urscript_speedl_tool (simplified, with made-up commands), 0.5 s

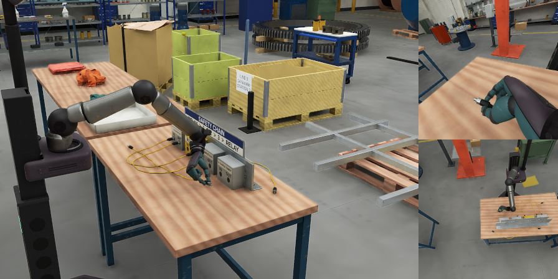R -18 843 1666, 54 70 -47, -71 7 -70, 4, tips 15 34 124, 15 60 125, 7 45 63, -10 43 56, -22 42 51. Base. Camera 915, 0 37 93, 100 0 0

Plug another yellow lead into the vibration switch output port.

speedl(in_tool([0.180, 0.062, 0.068, 0.02, 0.18, 0.17]), a=5)
rq_move(255)
set_thumb([0.000, 0.000, 0.000])
set_index([0.000, 0.000, 0.000])
set_middle([0.000, 0.000, 0.000])
set_ring([0.000, 0.000, 0.000])
set_little([0.000, 0.000, 0.000])
set_base([0.000, 0.000, 0.000])
